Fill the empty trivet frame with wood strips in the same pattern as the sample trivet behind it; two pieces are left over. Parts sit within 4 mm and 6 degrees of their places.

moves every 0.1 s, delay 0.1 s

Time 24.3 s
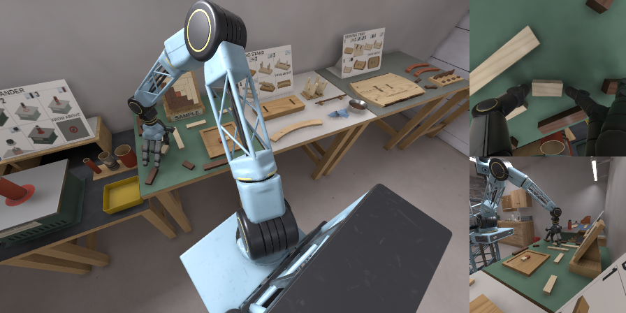C553 R404681402499600495483495401064t500455675i530625657m500542678r470625657e489541371

Rt500506500i500496503m500492499r500496503
Rt500502500i500500501m500497500r500500501
Rt500506499i500497503m500490498r500497503
Rt500510498i500494505m500484497r500494505
R500497500t500512498i500492506m500483496r500492506
R500491500t500513498i500492506m500483497r500492506
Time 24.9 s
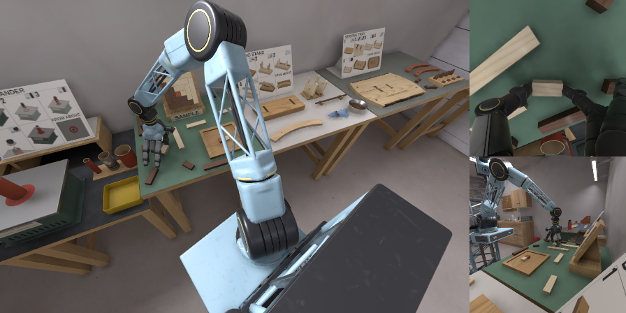C553 R404681402499600495483495401055t500459675i530621660m500537677r470621660e489541371

R501483500i500492506r500492506
R503477501500501500500i500492505m500482496r500492505
R510476503500504500500i500492505r500492505
R521480507500508500500i500492505r500492505
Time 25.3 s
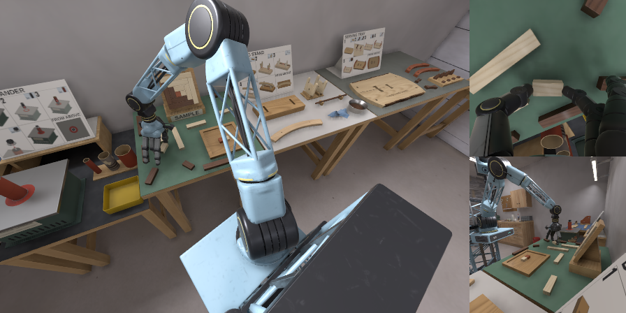C553 R404675402499600496483496402054t500460676i530610668m500538678r470610668e491538369

R537487512500513500500i500492505r500492505
R551494517500519500500i500492504r500492504
R563498520500523500500e534484490
R570499522500526500500i500496502r500495502
